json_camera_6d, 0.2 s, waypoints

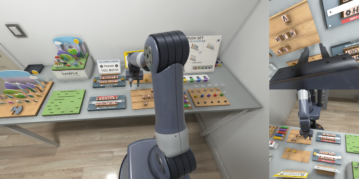R -2 -33 786, -1 62 78, -100 3 -3, 38. Base. Camera 685, 0 -62 -78
{"arm": {"position": [-0.002, -0.033, 0.786], "rotation": [0.046, 0.783, -0.621, -0.999, 0.032, -0.034], "gripper": 0.038}, "base": [0.000, 0.000, 0.000]}

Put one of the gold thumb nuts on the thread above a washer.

{"arm": {"position": [0.014, -0.046, 0.798], "rotation": [0.332, 0.739, -0.587, -0.943, 0.257, -0.210], "gripper": 0.038}, "base": [0.000, 0.000, 0.000]}
